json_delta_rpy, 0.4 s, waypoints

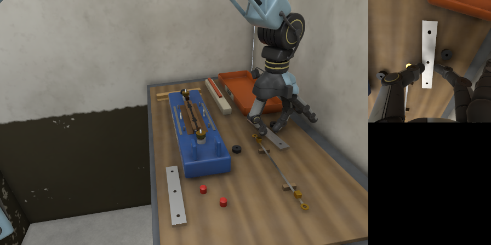R 808 -183 42, 1 0 -100, 90 -44 1, 20, tips 0 -24 176, 30 125 156, 0 20 178, -30 124 157. Camera 194 -493 455, 57 65 -50, 72 -69 -7

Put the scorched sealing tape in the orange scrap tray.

{"arm": {"position": {"x": -5.9, "y": 9.5, "z": 60.2}, "thumb": {"thumb_x": 0.0, "thumb_y": 1.4, "thumb_z": 0.1}, "index": {"index_x": 0.0, "index_y": -0.5, "index_z": 0.1}, "middle": {"middle_x": 0.0, "middle_y": 0.3, "middle_z": 0.4}, "ring": {"ring_x": 0.0, "ring_y": 0.4, "ring_z": -0.4}}}
